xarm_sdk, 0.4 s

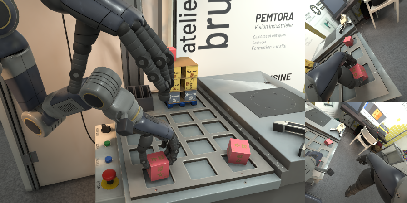R 398 -24 1040, 0 0 -100, 100 0 0, 96, tips 15 -12 123, 21 106 124, 4 106 125, -13 107 122, -28 104 102. L 444 149 764, 0 0 -100, -95 -32 0, 44, tips 15 -17 125, 21 -76 126, 4 -76 125, -12 -76 122, -27 -74 110. Base. Camera 458 -308 1157, -5 89 -44, 100 4 -2
right.set_servo_cartesian([398.4, -23.9, 1040.0, -179.9, 0.1, 90.0])
right.set_gripper_position(850)
right.move_thumb(14.9, -12.0, 123.1)
right.move_index(21.1, 105.6, 124.2)
right.move_middle(3.9, 106.3, 125.3)
right.move_ring(-12.5, 106.7, 121.6)
right.move_little(-28.1, 104.4, 102.2)
left.set_servo_cartesian([444.0, 149.2, 764.2, -179.9, -0.1, -71.6])
left.set_gripper_position(388)
left.move_thumb(15.4, -17.1, 124.6)
left.move_index(21.1, -75.7, 125.6)
left.move_middle(4.1, -76.3, 125.4)
left.move_ring(-12.2, -75.9, 121.9)
left.move_little(-27.5, -74.3, 109.5)
base.move(0.0, 0.0, 0.0)

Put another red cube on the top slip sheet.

right.set_servo_cartesian([398.5, -23.7, 1039.9, -179.9, 0.1, 90.0])
left.set_servo_cartesian([455.2, 200.0, 809.5, -179.8, -0.1, -71.6])
left.set_gripper_position(238)
left.move_thumb(16.4, -38.1, 120.1)
left.move_index(20.2, -63.6, 123.6)
left.move_middle(4.1, -69.2, 124.2)
left.move_ring(-12.2, -72.3, 120.9)
left.move_little(-27.5, -72.0, 109.5)
base.move(-0.2, 0.1, 0.0)
